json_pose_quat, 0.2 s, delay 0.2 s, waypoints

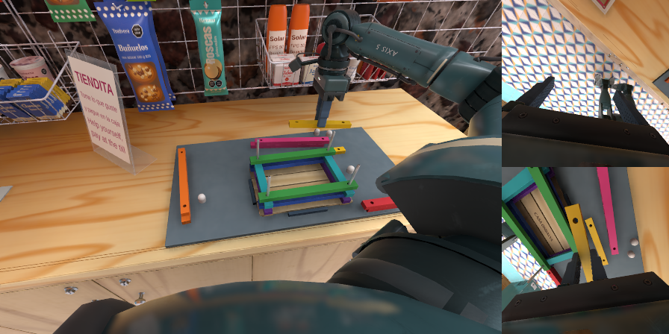R 404 -474 149, -11 8 -99, 82 -56 -13, 19. L 420 419 337, 0 0 -100, 0 -100 0, 110. Base. Head -34 46. Camera 96 -45 475, 58 -39 -71, -56 -83 0
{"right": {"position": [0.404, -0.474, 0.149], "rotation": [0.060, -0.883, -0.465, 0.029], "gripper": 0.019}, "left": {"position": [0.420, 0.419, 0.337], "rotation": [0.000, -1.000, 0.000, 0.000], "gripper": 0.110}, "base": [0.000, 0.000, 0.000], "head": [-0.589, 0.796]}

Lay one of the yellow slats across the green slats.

{"right": {"position": [0.391, -0.360, 0.181], "rotation": [0.047, -0.995, -0.091, -0.001], "gripper": 0.000}}
